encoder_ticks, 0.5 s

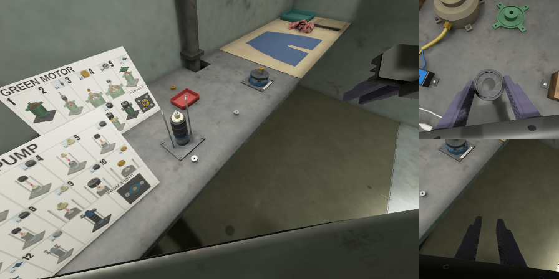R joints 75 96 -53 132 -104 88 59, 409 -446 282, 52 -23 -82, -41 -91 -1, 28. L joints 117 136 -81 54 -113 71 -20, -81 890 120, 20 47 -86, 92 -40 0, 57. Torso joints 387. Base. Camera 144 -12 529, 60 -10 -79, -16 -99 0
2906,3139,1447,3547,867,3049,2720,28,3385,3593,1129,2667,766,2860,1815,57,387,0,0,2048

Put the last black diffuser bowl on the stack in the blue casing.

2906,3139,1448,3547,868,3050,2720,28,3206,3535,1332,2659,795,2999,1852,47,387,0,0,2048
